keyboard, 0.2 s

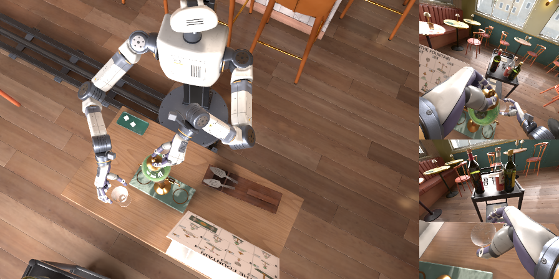R -325 1543 352, 56 71 -43, -61 0 -79, 79, tips 15 0 124, 24 93 125, 6 93 125, -10 41 66, -21 39 59. L -138 1254 407, -77 62 -10, -14 -1 99, 8, tips 16 -31 124, 16 -62 126, 7 -46 62, -10 -43 56, -22 -42 50. Base. Camera 2407, 4 93 36, 100 -5 0

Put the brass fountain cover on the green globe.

R> d5 f10 s3 x2 thumb 0 3 0 index 0 -3 0 middle 0 -3 0 L> d1 z7 thumb -1 5 0 index -1 -5 0 middle 0 0 2 ring 0 1 2 little 0 1 2
